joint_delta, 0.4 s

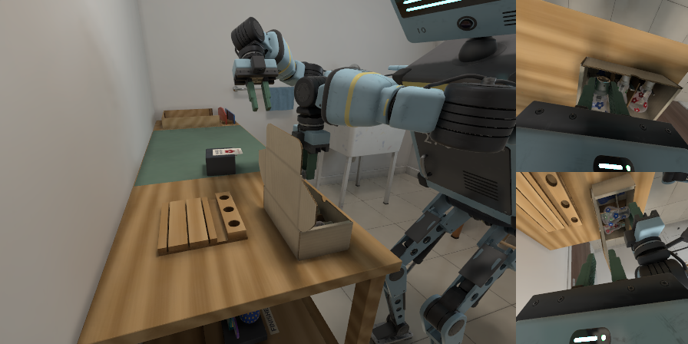R joints 126 27 -67 59 110 -94 -51, 633 -142 289, 0 57 -82, -100 0 0, 24. L joints 122 -2 -87 70 -89 93 -107, 526 -71 118, 0 -1 -100, -1 100 -1, 25. Torso joints 364. Base. Camera 835 487 375, -27 -89 -38, -96 29 0

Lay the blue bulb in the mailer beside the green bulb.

R500499500499500500500500 L480497487486485481483497 B500500500
